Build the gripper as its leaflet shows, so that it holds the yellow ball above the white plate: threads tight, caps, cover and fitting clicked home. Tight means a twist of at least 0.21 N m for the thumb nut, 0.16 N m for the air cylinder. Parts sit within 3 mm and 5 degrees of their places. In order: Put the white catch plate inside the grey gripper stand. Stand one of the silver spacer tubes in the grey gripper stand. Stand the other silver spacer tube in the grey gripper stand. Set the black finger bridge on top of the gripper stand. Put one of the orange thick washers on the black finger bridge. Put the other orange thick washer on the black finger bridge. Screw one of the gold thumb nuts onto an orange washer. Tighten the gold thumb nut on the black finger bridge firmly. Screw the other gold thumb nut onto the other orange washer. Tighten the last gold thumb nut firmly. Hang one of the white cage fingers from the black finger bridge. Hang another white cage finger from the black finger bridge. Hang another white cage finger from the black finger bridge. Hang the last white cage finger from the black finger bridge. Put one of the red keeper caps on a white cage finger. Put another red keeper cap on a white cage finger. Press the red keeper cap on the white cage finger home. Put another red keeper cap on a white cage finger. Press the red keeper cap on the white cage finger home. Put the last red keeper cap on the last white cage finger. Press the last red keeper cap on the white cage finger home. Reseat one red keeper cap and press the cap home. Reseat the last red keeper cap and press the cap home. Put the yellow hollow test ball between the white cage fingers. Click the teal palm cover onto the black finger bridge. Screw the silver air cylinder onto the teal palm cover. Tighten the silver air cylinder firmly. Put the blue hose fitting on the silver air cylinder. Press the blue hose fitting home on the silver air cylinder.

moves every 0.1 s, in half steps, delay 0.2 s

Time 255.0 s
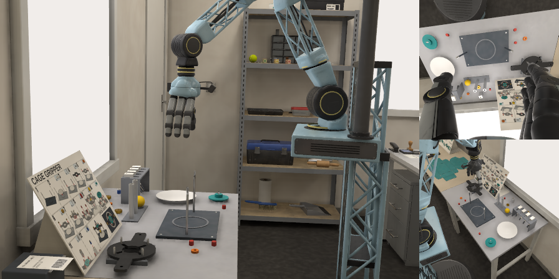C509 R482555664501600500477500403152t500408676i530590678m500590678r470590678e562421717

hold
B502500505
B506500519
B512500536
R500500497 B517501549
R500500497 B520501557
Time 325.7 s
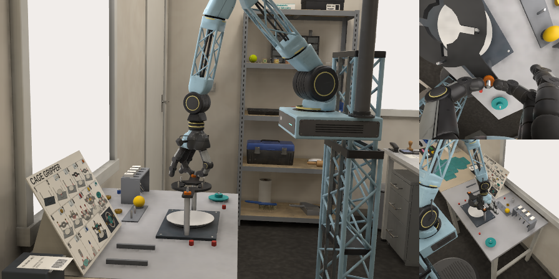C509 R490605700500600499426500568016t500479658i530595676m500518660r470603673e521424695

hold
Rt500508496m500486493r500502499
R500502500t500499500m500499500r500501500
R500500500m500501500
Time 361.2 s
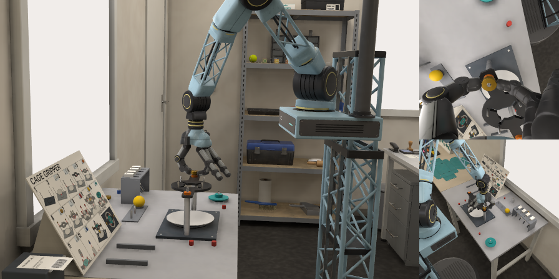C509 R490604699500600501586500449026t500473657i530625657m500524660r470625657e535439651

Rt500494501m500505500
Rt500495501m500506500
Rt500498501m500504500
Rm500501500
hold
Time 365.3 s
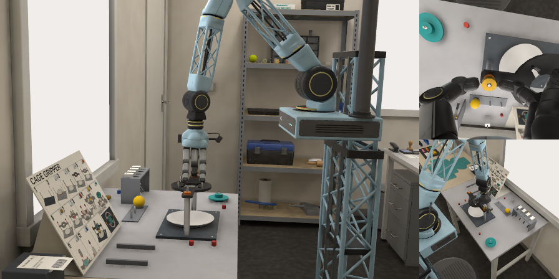C509 R490604699500600500524500403037t500469658i530625657m500529660r470625657e519423714

R501500502500408500500
R503500500500438500500
R502500499500474500500
hold
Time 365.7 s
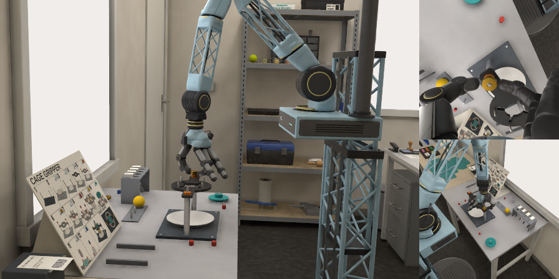C509 R489604699500600501583501445037t500469658i530625657m500529660r470625657e518424721

hold
Rt500503500m500498500
Rt500506500m500494500
R500502500t500509500m500491500
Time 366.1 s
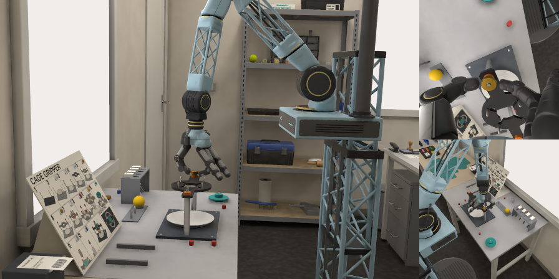C509 R490604699500600501586500450036t500469658i530625657m500529660r470625657e517424721

Rt500504500m500495500
Rt500497500m500499500
R500500500t500503497i500498502m500490495r500498502
Rt500510494i500495505m500480489r500494505
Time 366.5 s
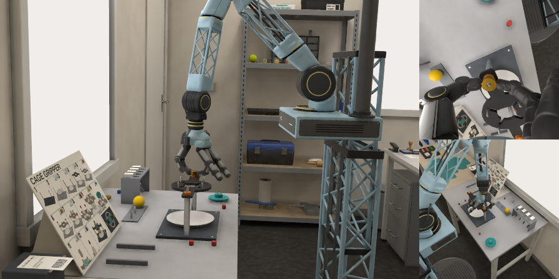C509 R490604699500600501586500449026t500474658i530625657m500523661r470625657e517424721

Rt500516492i500491508m500474485r500491508
Ri500492507m500476486r500492507
Rt500516492i500492506m500475486r500492506
Ri500492506r500492506
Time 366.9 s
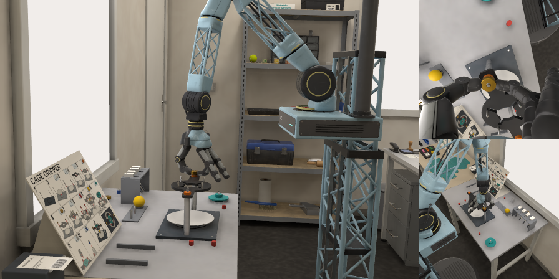C509 R490604699500600501586500449022t500475657i530617664m500521659r470617664e517424721

hold
Ri500498501r500498501
hold
hold
Rt500514493i500508494m500475487r500508494
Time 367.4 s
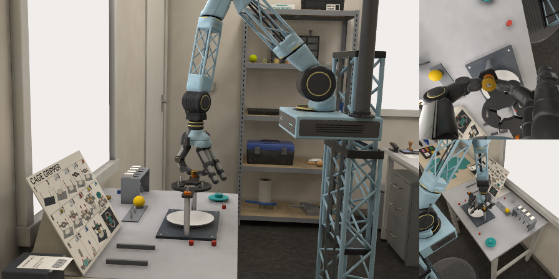C509 R490604699500600501586500449022t500475657i530608670m500521659r470608670e517424721

Ri500512491r500512491
Ri500513490r500513490
Ri500512490r500512490
hold
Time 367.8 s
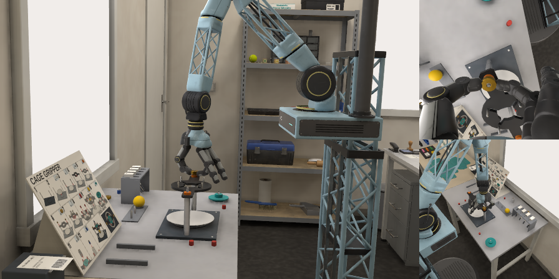C509 R490604699500600501586500449022t500475657i530616664m500521659r470616664e517424721

hold
hold
hold
hold
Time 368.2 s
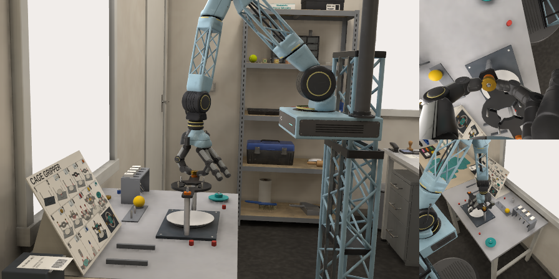C509 R490604699500600501586500449022t500475657i530626656m500521659r470626656e517424721

R498498501500534500500
R498498501500570500500
R497498500500596500500
R498498501498610501500
R498498501498616501500
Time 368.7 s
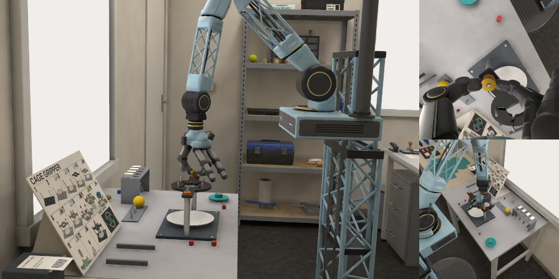C509 R489604699501600501557500418022t500475657i530626656m500521659r470626656e518424717

R498498501500616500500
R500498503500616500500
R501498502500616500500
R501498502500616500500
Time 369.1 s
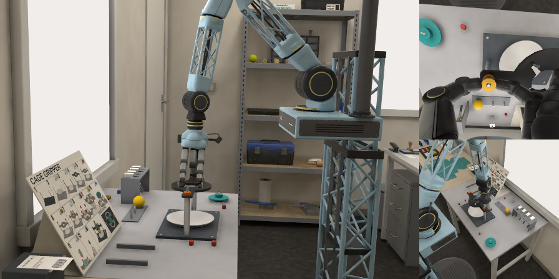C509 R489604700500600500473500404022t500475657i530626656m500521659r470626656e519423710

R501498502499616498500
R501498502500616500500
R501498502500616500500
R503498500500614500500e511502459
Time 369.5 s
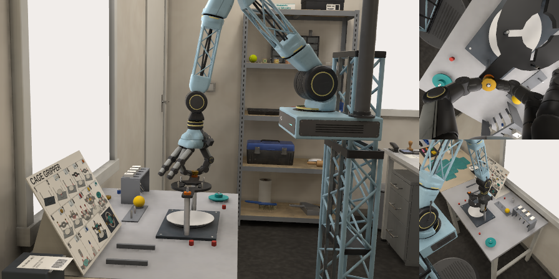C509 R490604700501600499409500459022t500475657i530626656m500521660r470626656e521423703

R503498500500614500500
R502498499500616500500
R502500499500616500500
R502498499500616500500
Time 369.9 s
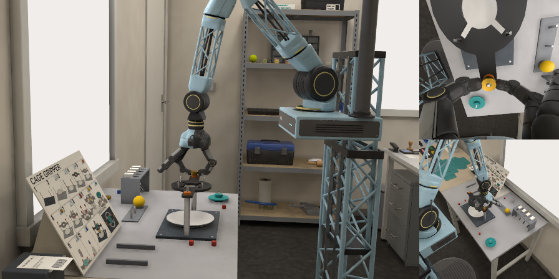C509 R490604700500600499410500543022t500475657i530626656m500521660r470626656e523424695

R502498499500614500500
R502500499500610500500
R502500499500606500500
R500498497500602500500
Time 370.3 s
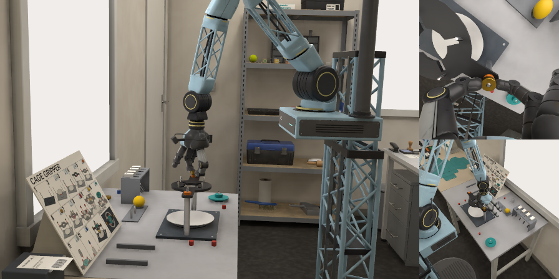C509 R490604700500600499474500596022t500475657i530626656m500521660r470626656e525425684

R500498497500600500500
R500500497500596500500e516518439
R500500497500592500500
R499498498500588500500
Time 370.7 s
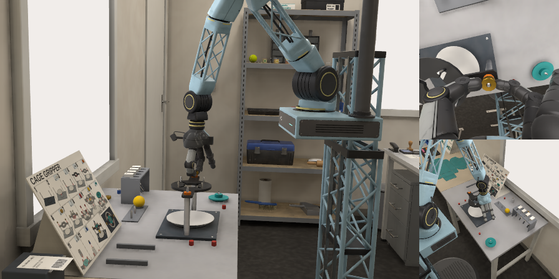C509 R490605699500600500547500588022t500475657i530626656m500521660r470626656e528429672

R499498498500586500500
R499500498500586500500e516520452
R499500498500586500500
R499498498500586500500
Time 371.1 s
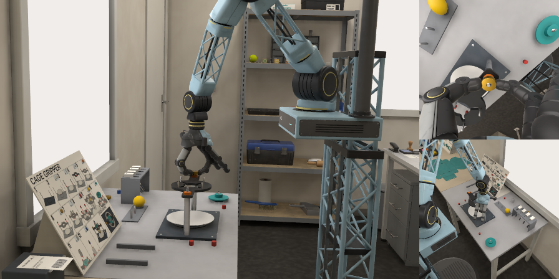C509 R490605699500600500591500541022t500475657i530626656m500521660r470626656e531433661

R497498500501586502500
R497500500501586502500
R498498501500584500500e510520464
R498498501500566500500
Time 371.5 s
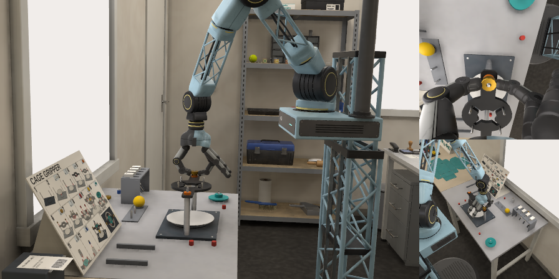C509 R490605699500600501597500478022t500475657i530626656m500521660r470626656e534437653

R500500500500534500500
hold
hold
Rt500512494m500479489
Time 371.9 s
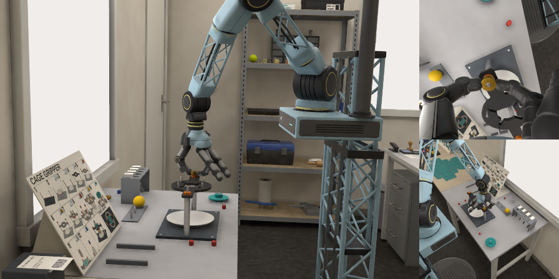C509 R490605699500600500586500449022t500475657i530626656m500521660r470626656e535440650

Rt500504498m500491497
Rt500499500m500499500
Rm500501500
hold
Rt500500499
Rt500498500m500502500
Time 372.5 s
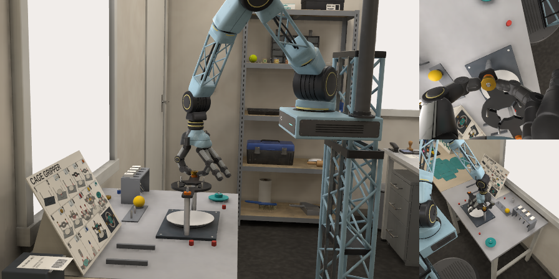C509 R490604699500600501586500449026t500473658i530626656m500523660r470626656e535439650

Rt500494500m500506499
Rt500494501i500499501m500507500r500499501
Rt500496500m500504500
Rt500500501
Rt500501500
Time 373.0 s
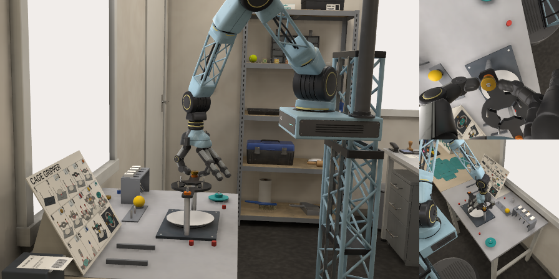C509 R490605699500600501586500449037t500468658i530625657m500529660r470625657e535439650

hold
Rt500501500
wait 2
R500498500500496500500
R500498500500470500500
R501500502500438500500e494486522
R501500502500420500500
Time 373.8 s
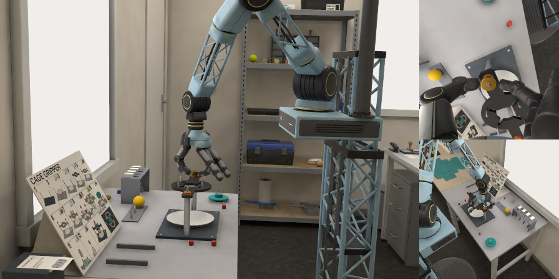C509 R490604699500600501590500457036t500469658i530625657m500529660r470625657e535439651

R501500502500416500500
R501498502500416500500e490480533
R501498502500416500500
R501500502500416500500
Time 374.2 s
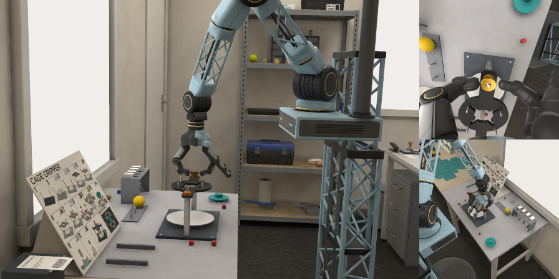C509 R490604699500600501599500517036t500469658i530625657m500529660r470625657e533435658

R501500502500414500500
R500498503500414500500e489482541
R501498502500412500500
R500500500500410500500
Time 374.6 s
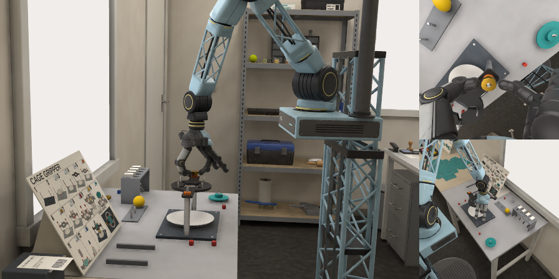C509 R490604699499600500569500573036t500469658i530625657m500529660r470625657e530430667

R500500503500406500500
R500500503500404500500
R500498500500400500500
R500500500500396500500
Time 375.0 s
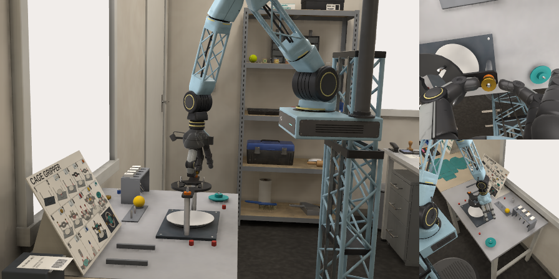C509 R490604700499600500506500600036t500469658i530625657m500529660r470625657e527427678

R500500503500390500500
R500500503500388500500
R498498501502386499500
R498498501502386499500
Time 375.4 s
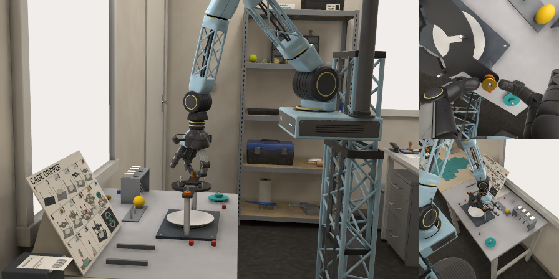C509 R490605700499600499431500573036t500469658i530625657m500529660r470625657e524424690

R497500500500386500500
R498500501499388498500
R498500501499388498500
R499500498500386500500e494500528
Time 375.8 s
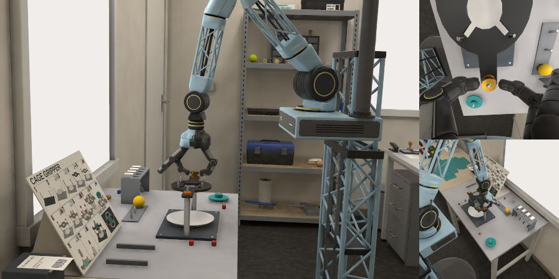C509 R490604700500600500400500495036t500469658i530625657m500529660r470625657e522423699

R499500498500386500500
R499500498502386499500
R500500500500388500500
R502500499500388500500
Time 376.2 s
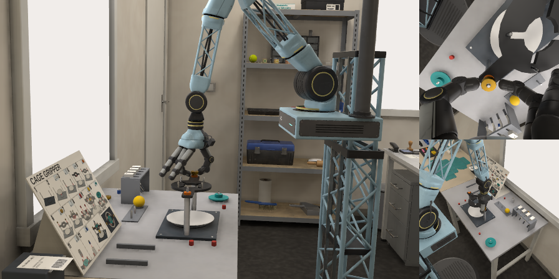C509 R489604700501600500439501421036t500469658i530625657m500529660r470625657e520423705

R502498499500386500500
R499500498500392500500
R500500500500406500500
R500500500500428500500
